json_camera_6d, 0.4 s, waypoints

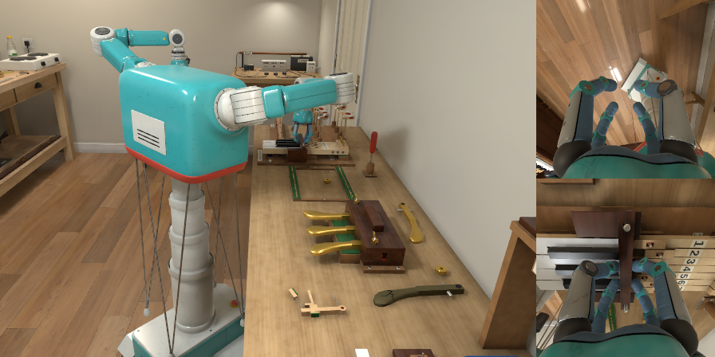R 135 -155 1648, -3 91 41, 72 31 -62, 25, tips 0 -19 123, 19 0 124, 0 19 123, -20 0 123. L -388 -400 1826, -2 91 42, 87 -20 46, 36, tips 0 25 123, 25 0 123, 0 -24 123, -25 0 123. Base. Camera 1460, 2 -91 -41
{"right": {"position": [0.135, -0.155, 1.648], "rotation": [0.690, -0.277, 0.669, 0.723, 0.305, -0.619], "gripper": 0.025, "thumb": [0.000, -0.019, 0.123], "index": [0.019, 0.000, 0.124], "middle": [0.000, 0.019, 0.123], "ring": [-0.020, 0.000, 0.123]}, "left": {"position": [-0.388, -0.400, 1.826], "rotation": [-0.500, -0.369, 0.784, 0.866, -0.196, 0.460], "gripper": 0.036, "thumb": [0.000, 0.025, 0.123], "index": [0.025, 0.000, 0.123], "middle": [0.000, -0.024, 0.123], "ring": [-0.025, 0.000, 0.123]}, "base": [0.000, 0.000, 0.000]}

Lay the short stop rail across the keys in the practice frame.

{"right": {"position": [0.136, -0.173, 1.640], "rotation": [0.686, -0.277, 0.673, 0.727, 0.304, -0.616], "gripper": 0.038, "thumb": [0.000, -0.026, 0.123], "index": [0.026, 0.000, 0.123], "middle": [0.000, 0.026, 0.123], "ring": [-0.026, 0.000, 0.122]}, "left": {"position": [-0.388, -0.400, 1.826], "rotation": [-0.500, -0.369, 0.784, 0.866, -0.196, 0.460], "gripper": 0.036, "thumb": [0.000, 0.025, 0.123], "index": [0.025, 0.000, 0.123], "middle": [0.000, -0.025, 0.123], "ring": [-0.025, 0.000, 0.123]}, "base": [0.000, 0.000, 0.000]}
